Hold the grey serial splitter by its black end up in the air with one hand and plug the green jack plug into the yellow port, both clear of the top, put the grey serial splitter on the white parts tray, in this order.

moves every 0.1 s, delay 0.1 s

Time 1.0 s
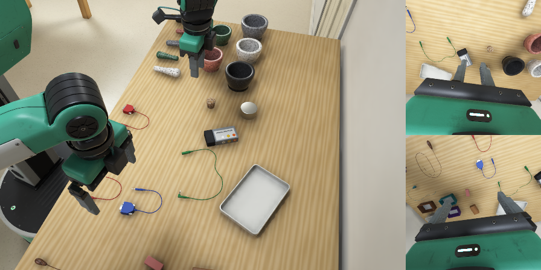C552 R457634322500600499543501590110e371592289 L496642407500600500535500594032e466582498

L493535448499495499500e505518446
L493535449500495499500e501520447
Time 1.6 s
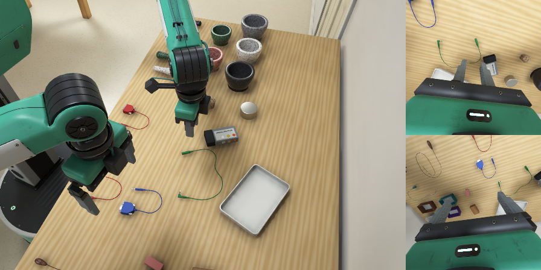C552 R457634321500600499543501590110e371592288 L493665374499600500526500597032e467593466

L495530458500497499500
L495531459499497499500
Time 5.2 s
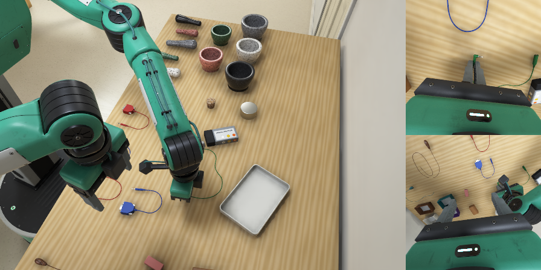C552 R457635319503600507543492590064e367594286 L488690343499600498519502598005e450614427

R497506481521500490460 L483455480485505507500e511483514
R497507478524500488478 L476458471478508509500e512491517
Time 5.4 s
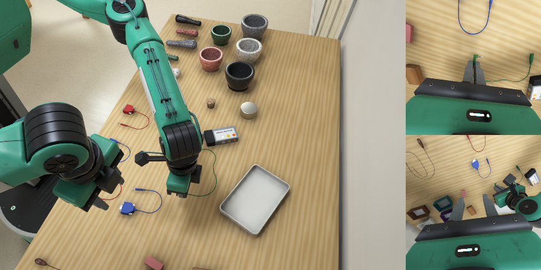C552 R457636316510597521542477588024e361599282 L485681339495599489522512597005e453610431

R497509477525500487500 L470462463471509511500e512502519
R499510481523500488500 L468465459467510512500
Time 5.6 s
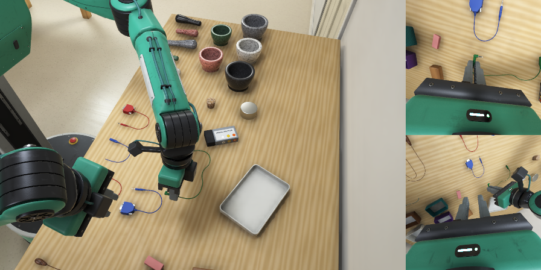C552 R456638311516592535540462583022e358602280 L481674333489596475526527593005e455609433

R502516489521499489500 L469467460466509511500
R504524497518499491500 L471469464468508509500
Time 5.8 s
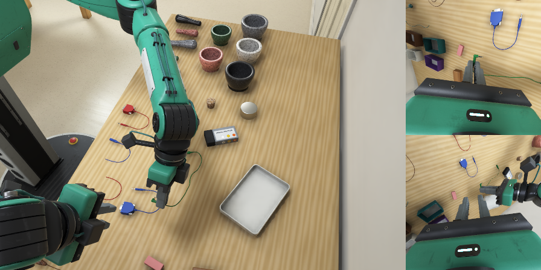C552 R456642307525581552535442574022e350611278 L472666322476583450529555578005e458613439

R506526506511500495500 L479477474476505506500
R506524512505501498500 L487485483485503504500
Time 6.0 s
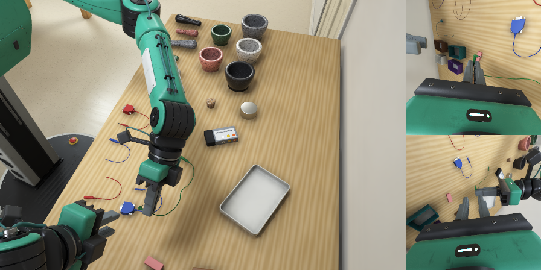C552 R458648308528575560532434568022e349617278 L468661316471572437529569566005e458618441

R505516514501500499500e506508504 L493492493492502502500
R502510510e506504503
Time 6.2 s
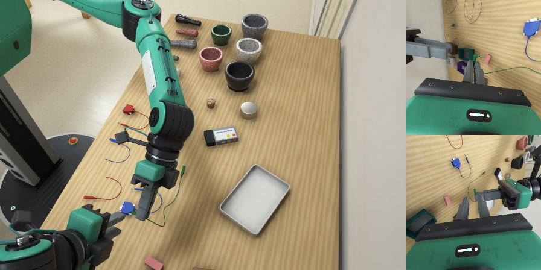C552 R459652310528574561532433567022e350619278 L466659313468567433529574561005e457620441

R501504505e504501502
hold
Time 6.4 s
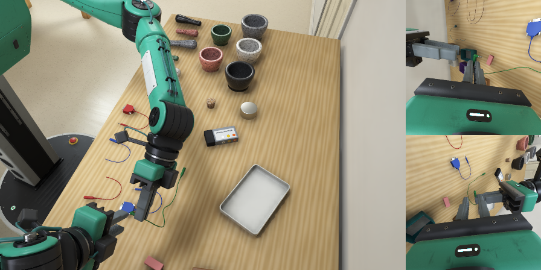C552 R459653311528574561531433567022e350619279 L466659314468567433529574560005e457620441

hold
R499498501 L499499501
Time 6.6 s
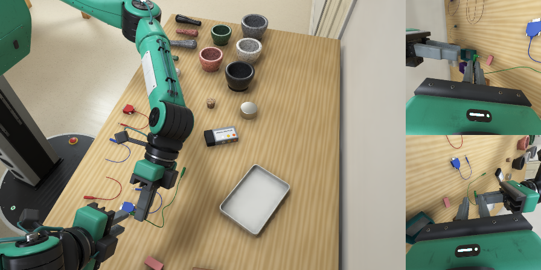C552 R459653311529574561531433567022e350619279 L466659314468567433529574560005e457620441

hold
hold
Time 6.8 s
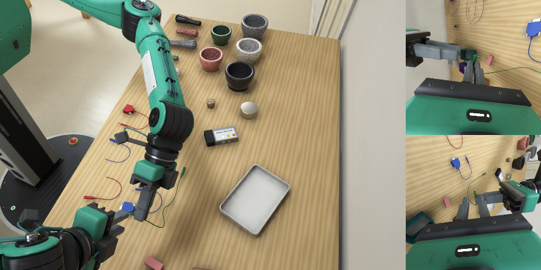C552 R459653311529574561531433567022e350619279 L466659313468567433529574560005e457620441

R499498502
R499497503
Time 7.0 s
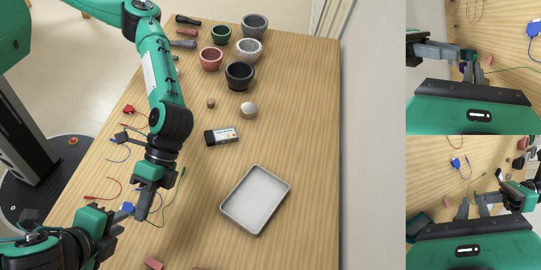C552 R459653311528574561531433567022e350619279 L466659313468567433529574560005e457620441

hold
hold
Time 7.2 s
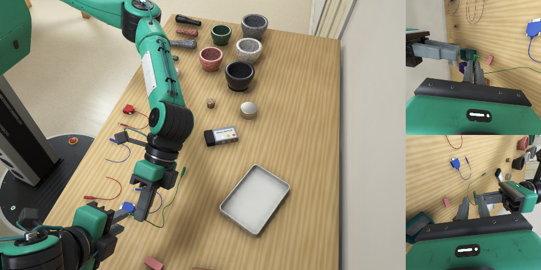C552 R459653312529574561531433567022e350619278 L466659313468567433529574560005e457620441

hold
hold
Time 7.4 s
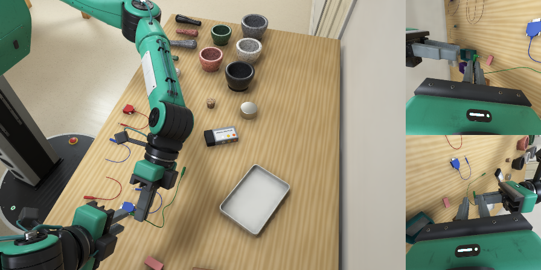C552 R459653312529574561531433567022e350619278 L466659313468567433529574560005e457620441

R501503505500501500496
R502507510501501500500
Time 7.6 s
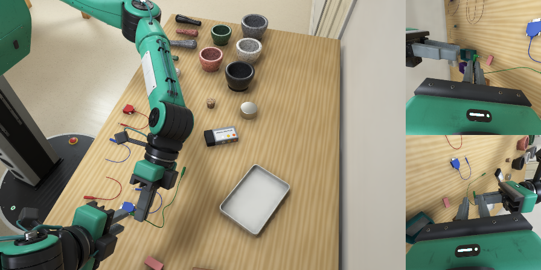C552 R459653312529574561532433567018e350619279 L466659313468567433529574560005e457620441

R504511514501501500500
R505512514
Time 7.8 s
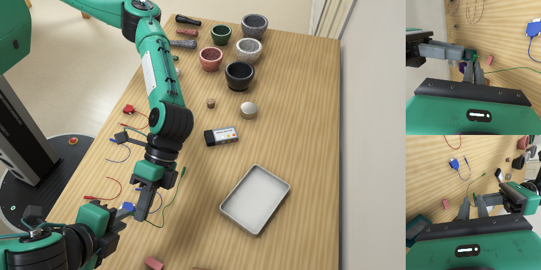C552 R460656315529573561532432566018e350620279 L466659313468567433529574560005e457620441

R504511512
R503508509
